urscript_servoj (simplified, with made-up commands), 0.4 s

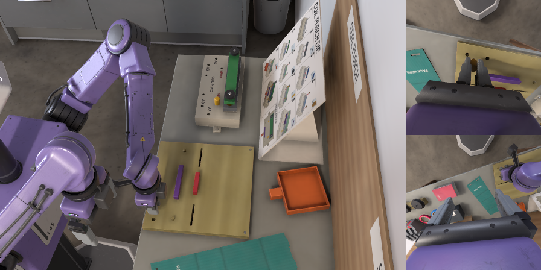R joints 159 29 71 89 96 138 -172, 346 -102 354, 0 2 -100, 1 100 2, 94. L joints 140 31 56 126 -34 -77 103, 358 79 45, 0 -1 -100, -12 99 -1, 15. Torso joints 726. Base. Camera 678 -423 1148, -18 56 -81, 97 23 -6
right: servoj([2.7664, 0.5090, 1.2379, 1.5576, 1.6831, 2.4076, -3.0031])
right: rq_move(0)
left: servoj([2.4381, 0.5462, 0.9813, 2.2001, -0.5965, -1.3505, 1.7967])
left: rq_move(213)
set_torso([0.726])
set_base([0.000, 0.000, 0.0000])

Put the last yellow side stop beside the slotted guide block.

right: servoj([2.7670, 0.5116, 1.2381, 1.5605, 1.6829, 2.4070, -3.0024])
left: servoj([2.5652, 0.9615, 0.8015, 2.2771, -0.6215, -1.6046, 1.6415])
left: rq_move(255)
set_base([0.000, 0.000, 0.0003])
